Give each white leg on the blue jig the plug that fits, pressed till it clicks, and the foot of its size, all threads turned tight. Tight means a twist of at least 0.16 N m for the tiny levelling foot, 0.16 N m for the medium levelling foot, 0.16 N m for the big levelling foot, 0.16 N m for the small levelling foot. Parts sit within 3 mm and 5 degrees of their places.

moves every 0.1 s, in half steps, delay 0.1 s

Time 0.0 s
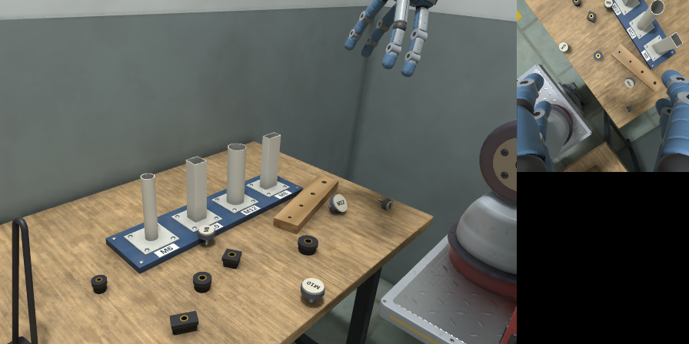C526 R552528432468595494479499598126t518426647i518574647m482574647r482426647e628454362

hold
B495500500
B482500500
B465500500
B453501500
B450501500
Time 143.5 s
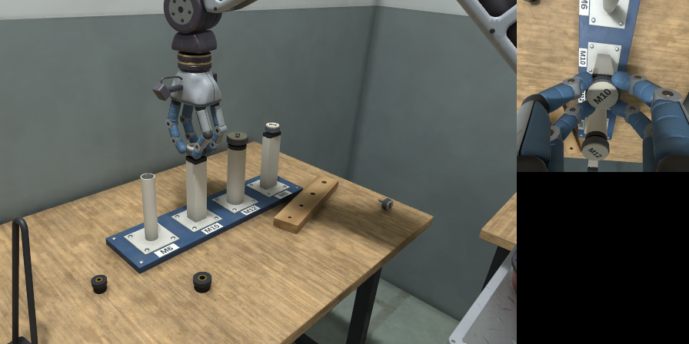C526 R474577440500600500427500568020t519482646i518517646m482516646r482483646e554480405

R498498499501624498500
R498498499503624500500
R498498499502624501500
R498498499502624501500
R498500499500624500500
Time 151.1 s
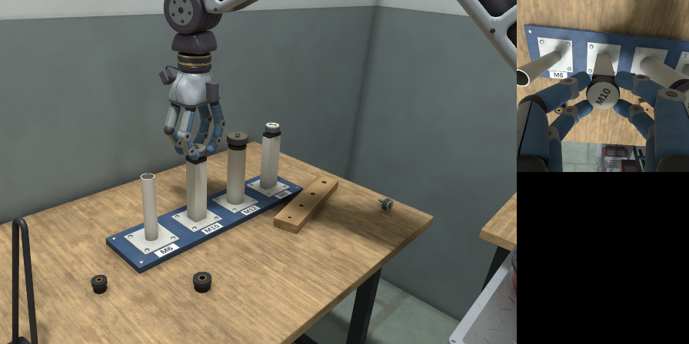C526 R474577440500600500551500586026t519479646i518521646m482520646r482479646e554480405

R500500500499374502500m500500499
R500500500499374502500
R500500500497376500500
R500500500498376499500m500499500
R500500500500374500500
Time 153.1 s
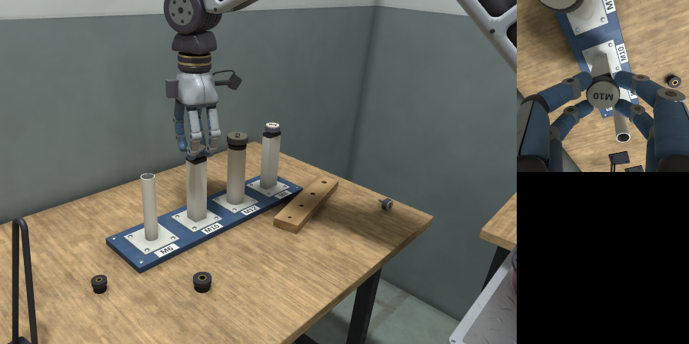C526 R474577440500600500551500414024t518480646i518520647m482522646r482481646e554480405

R500500500t500507498i500493497m500492498r500507498
Rt500512496i500485494m500485495r500515494
R500500500500508500500t500510497i500486495m500487496r500514495
R500500500500550500500
R500500500500594500500m500491497r500511496
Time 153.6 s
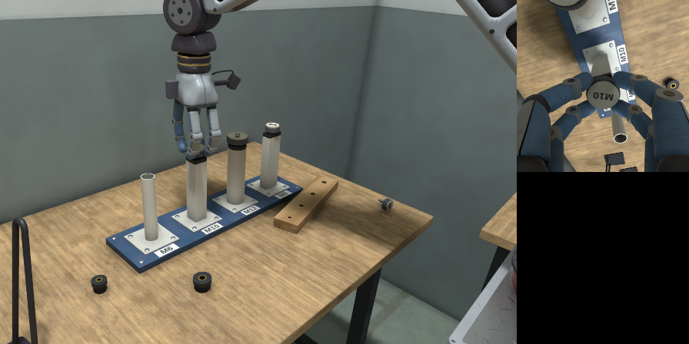C526 R474577440500600500551500414021t519482646i518519646m482518645r482483646e554480405

R500500500501618498500
R501500498501624498500t500509497i500486495m500490497r500512496
R501500498503624500500t500511496i500484494m500488496r500514495
R501500498502624501500t500512495i500482493m500487495r500516493
R500500500500624500500t500513495i500481493m500486495r500517493
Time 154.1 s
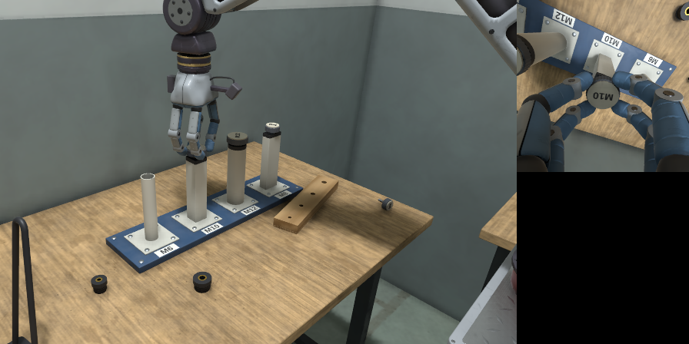C526 R474578440500600501448501415020t519482646i518518646m482517645r482483646e554480405

R500500500500624500500i500482493
R498498499501624498500t499512495
R498498499501624498500
R498500499502626501500
R500498500502626501500
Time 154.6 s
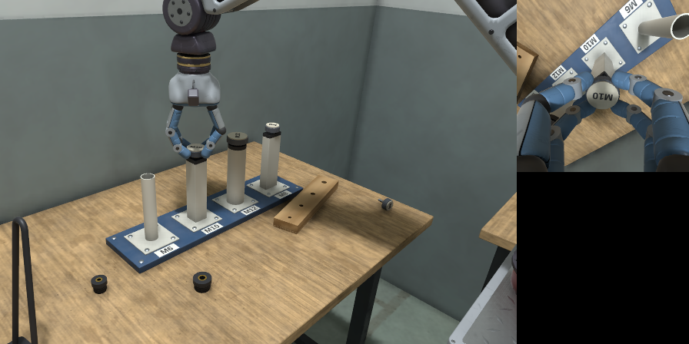C526 R474578440501600500400501497019t519483646i518518646m482517645r482483646e553480405

R498498499502624501500
R498498499500624500500
R498498499501624498500
R498498499501624498500
R498498499503624500500
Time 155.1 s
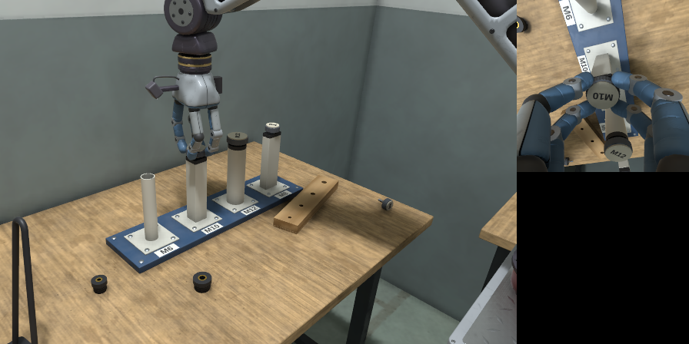C526 R474578440500600500453500588019t519483646i518518646m482517645r482483646e554480405

R498498499502624501500
R498500499502624501500
R497500500500624500500
R497498500500624500500
R500498500500626500500t499508497i500487495m500489496r500513495
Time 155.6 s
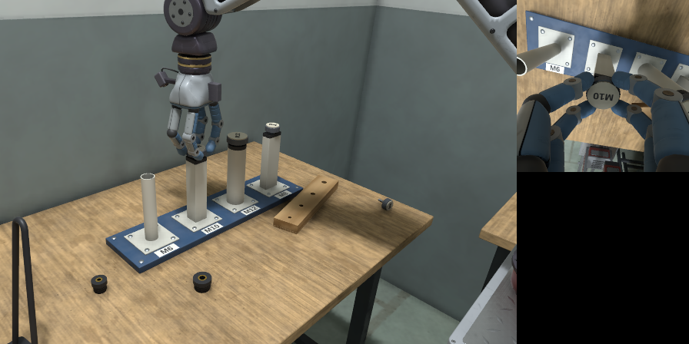C526 R474578440500600500566500576019t519483646i518518646m482517645r482484646e554480405

R500500500503626500500t500503499i500495499m500496499r500504499
R500500500501620498500t500499500i500500501m500501500r500499500
R500500500500592500500i500501500
R500500500500552500500m500501500r500499500
R500500500500480500500t500499500i500501499
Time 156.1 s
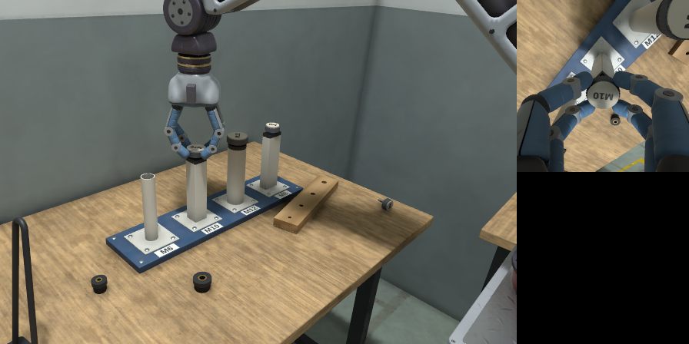C526 R474578440500600500599500490023t519481646i518520647m482519646r482482646e554480405

R500500500500416500500t500499500i500502500m500502500r500498500
R500500500500382500500t500498500
R500500500500374500500i500501499r500499499
R500500500497374500500
R500500500497374500500i500500499
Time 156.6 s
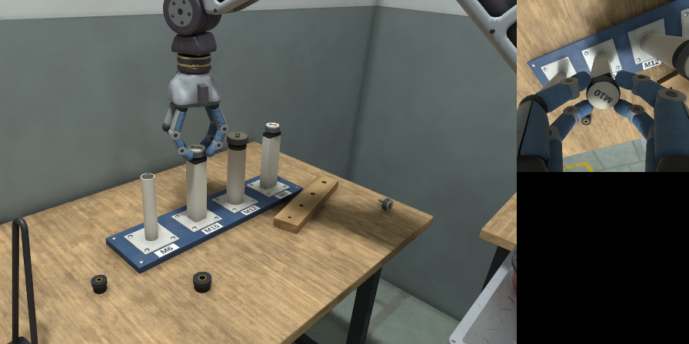C526 R474578440500600500577500564027t519479646i518522646m482521646r482480646e554480405

R499500502499374502500
R500500500500374500500t500501500i500500501m500499500
R500500500500376500500
R500500500498376499500
R500500500497374500500i500499500
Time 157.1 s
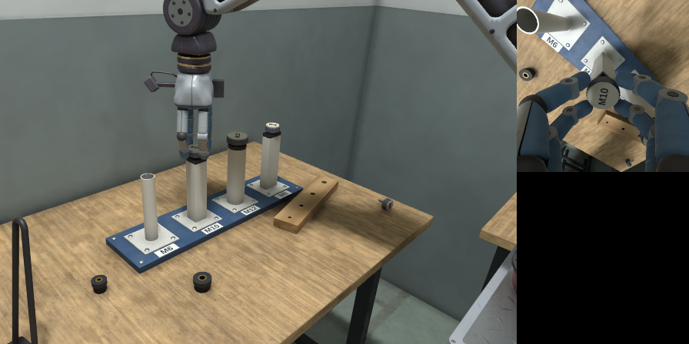C526 R474578440500600500476500597026t519480646i518522646m482521646r482480645e554480405

R500500500499374502500
R500500500499374502500
R500500500500374500500
R500500500498374499500
R500500500498374499500
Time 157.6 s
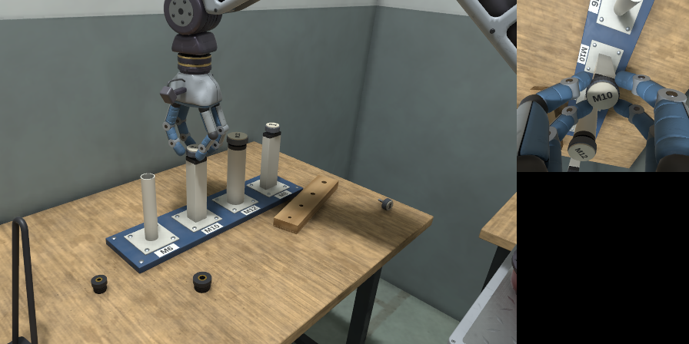C526 R474578440500600500405500532026t519480646i518521646m482520646r482479645e554480405

R500500500499374502500
R500500500499374502500
R500498500500374500500
R498500499500374500500
R498500499498376499500
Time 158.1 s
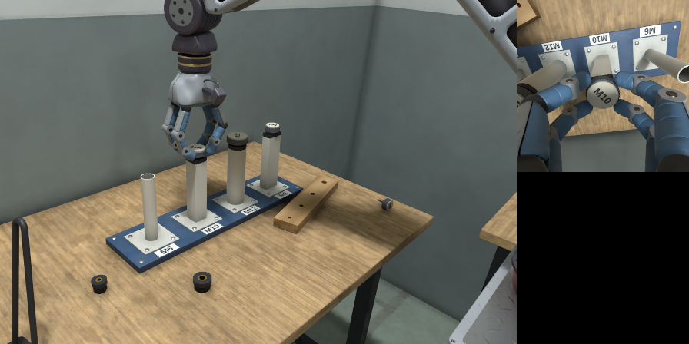C526 R474578440500600500438500421026t519480646i518521646m482520646r482479645e554480405

R500500500498376499500
R500502500500374500500
R500500500499380502500t499499500i500499500m500500501r500499501
R500500500499414502500i500496500m500497501r500502501
R500500500500452500500
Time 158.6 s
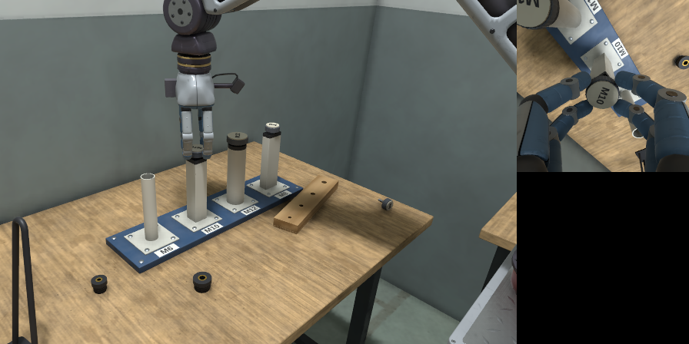C526 R474578440500600500532500405026t519480646i518521646m482520646r482479646e554480405

R500500500500480500500i500496500m500496500r500504500
Rt500499500i500501500m500501500r500505500
Ri500499500m500499500r500501500
Rt500505499i500492497m500492497r500507497
R500500500500506500500t500509498i500485495m500485495r500513495
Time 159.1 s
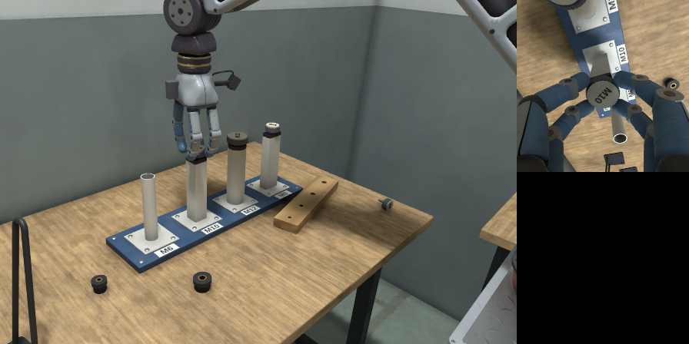C526 R474578440500600500552500414026t518478646i518520647m482519647r482481647e554480405

R500500500500528500500i500485495m500485495r500514495
R500500500500556500500t500508497
R500500500501586498500m500487495
R500500500501606498500r500513495
R500500500500616500500i500486495m500487495r500514495
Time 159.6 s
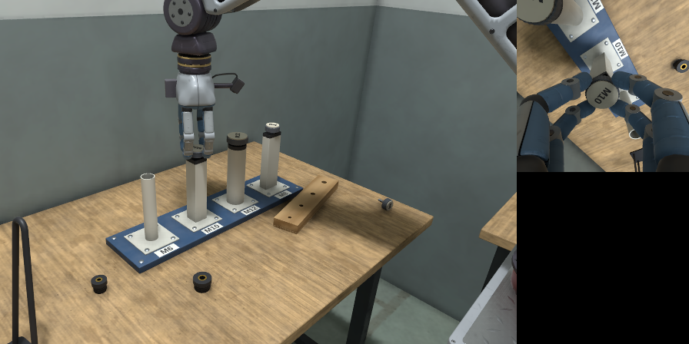C526 R474578440500600500508500400021t519481646i518518646m482516646r482483646e553480405

R502500501502620501500t500509497i500485494m500485494r500516494
R502500501501620498500t500511496i500483493m500483493r500518493
R500500500501620498500i500482493m500482493
R500500500500620500500m500482492r500518492
R501498498500620500500
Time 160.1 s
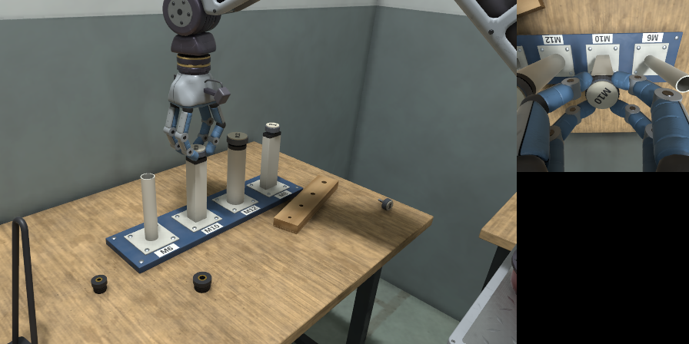C526 R474578440500600500417500444020t519482646i518517646m482515646r482483646e554480405

R501498498500620500500
R501500498501620498500r500518493
R501498498501620498500
R501498498501620498500
R500498497502620501500
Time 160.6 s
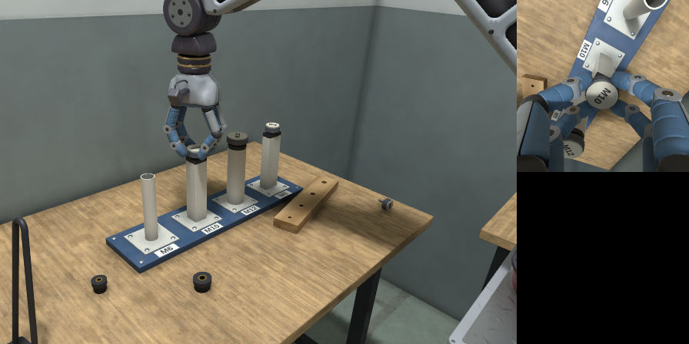C526 R474578440500600500406500535020t519482646i518517646m482515646r482483646e553480405

R500500497502620501500
R500498497500620500500
R498498499500620500500
R498500499501620498500
R497498498501618498500
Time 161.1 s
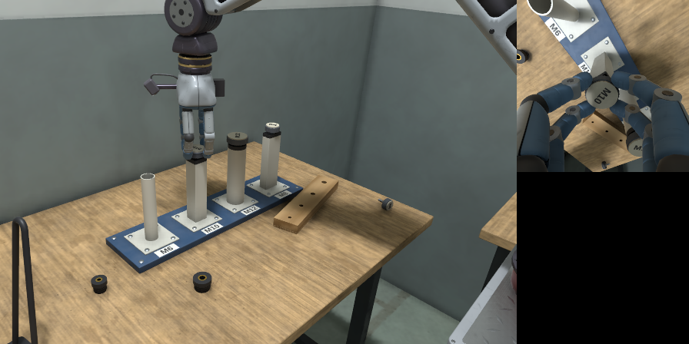C526 R474578440500600500486500599020t519482646i518517646m482515646r482483646e554480405

R497498498500612500500
R497498498502604501500
R498498499502590501500
R497498500501576498500
R497498500500558500500
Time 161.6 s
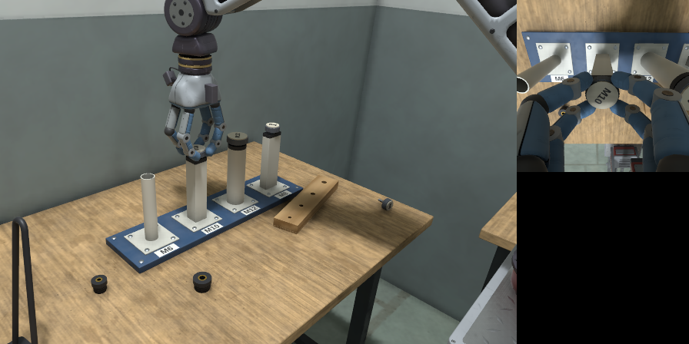C526 R474578440500600500576500565019t519482645i518517646m482516646r482484646e554480405

R497498500500542500500
R497498500500524500500
hold
hold
R500500500500500500500
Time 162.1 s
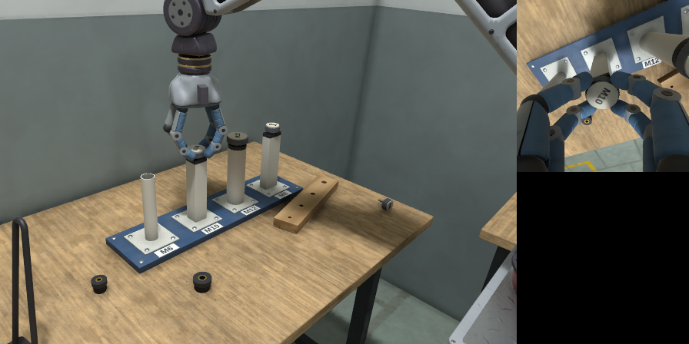C526 R474578440500600500590500544019t519482645i518516646m482516646r482484646e553480405

hold
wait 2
Rt499509497i501486495m501484494r501514494
Rt500504499i500494498m500493498r500506498
R497498500500504500500t500499500i500500501m500500501r500500501
Ri500501500m500501500r500499500
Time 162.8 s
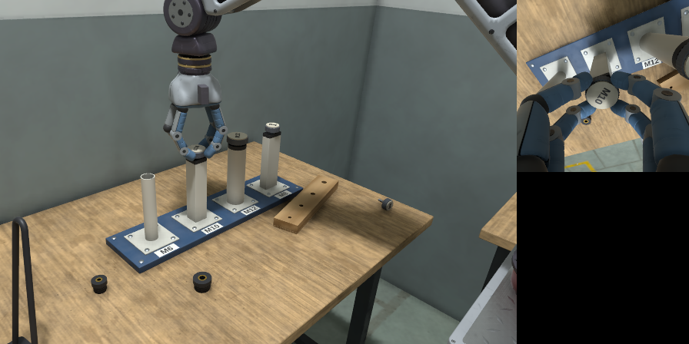C526 R474578440500600500590500544020t519481646i518517646m482517647r482483646e553480405

Rt500499500
Rt500499500i500501499m500500499r500499499
Rt500498500i500501499m500501499r500499499
Rr500499500
Rt500499500i500501500m500500499r500499500
Rt500501500
R500496500
R500480497502500504500
